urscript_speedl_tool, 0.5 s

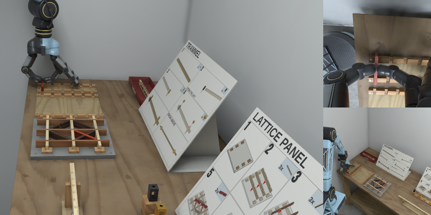R -385 558 1510, 1 100 0, 97 -1 24, 1, tips 0 -15 158, 30 121 160, 0 9 160, -30 121 160. Camera 569, 4 38 93, 99 -11 0

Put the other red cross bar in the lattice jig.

speedl(in_tool([0.000, 0.001, -0.043, 0.00, 0.00, 0.00]), a=5)
rq_move(255)
set_thumb([0.000, 0.005, -0.003])
set_index([0.000, -0.020, 0.012])
set_middle([0.000, -0.006, -0.005])
set_ring([0.000, -0.017, 0.013])
